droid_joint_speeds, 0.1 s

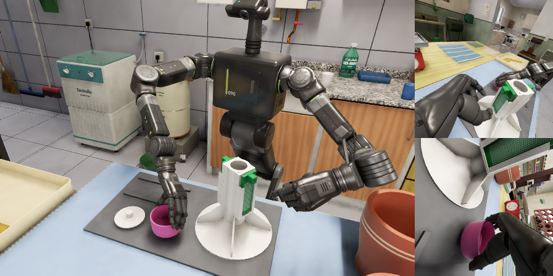R joints 91 13 -120 74 75 -17 -15, 594 30 71, 51 -7 -86, 12 99 0, 96, tips 16 -7 124, 21 106 124, 4 103 125, -13 101 121, -28 99 105. L joints 40 51 -9 77 103 -86 4, 490 336 247, -23 -73 -64, -95 32 -2, 20, tips 15 -23 124, 15 -72 125, 6 -43 74, -10 -40 66, -22 -40 59. Torso joints 367. Camera 1085 477 712, -74 -47 -48, -54 84 2

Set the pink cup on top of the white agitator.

[0.17, 0.02, 0.00, 0.11, 0.39, -0.08, -0.33, 0.16, -0.013, -0.008, 0.000, 0.000, 0.000, 0.000, 0.000, 0.000, 0.000, 0.000, 0.000, 0.000, 0.000, 0.000, 0.000, -0.01, 0.01, 0.01, 0.01, 0.00, 0.00, 0.00, 0.79, 0.000, 0.000, 0.000, 0.000, 0.000, 0.000, 0.000, 0.000, 0.000, 0.000, 0.000, 0.000, 0.000, 0.000, 0.000, 0.000]
